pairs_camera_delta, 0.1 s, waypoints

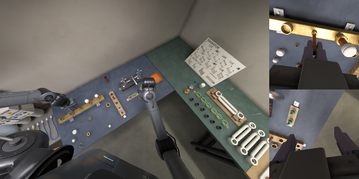R 82 39 751, 0 36 93, 93 35 -14, 94. L -504 145 796, 0 36 93, 84 -50 20, 11. Base. Head 22 69. Camera 945, 0 -36 -93

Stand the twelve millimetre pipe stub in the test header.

R: position x=+0 y=+0 z=+0 | L: position x=+0 y=+2 z=+7 grip=-11 | base forward=+0 left=+0 turn_left=+0.0 | head pan=+1.0 tilt=-0.2
